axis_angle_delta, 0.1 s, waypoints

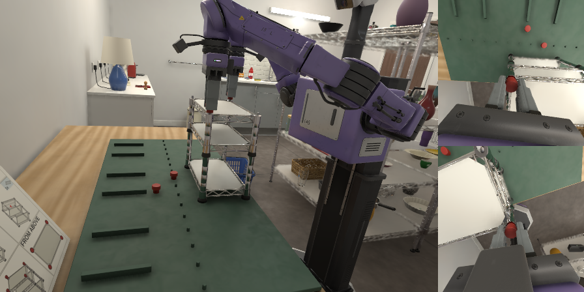R 434 -130 293, 0 0 -100, -24 -97 0, 24. L 594 95 293, 0 0 -100, -22 -97 0, 24. Base. Camera 838 724 407, -39 -87 -32, -92 37 10

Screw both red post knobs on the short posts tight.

right position: 0.0 0.0 0.1; rotation: 0.00 0.00 -1.00 33.6; gripper: 0.0
left position: 0.1 0.0 0.1; rotation: 0.00 0.00 -1.00 45.0; gripper: 0.0
base: 0.0 0.0 0.0
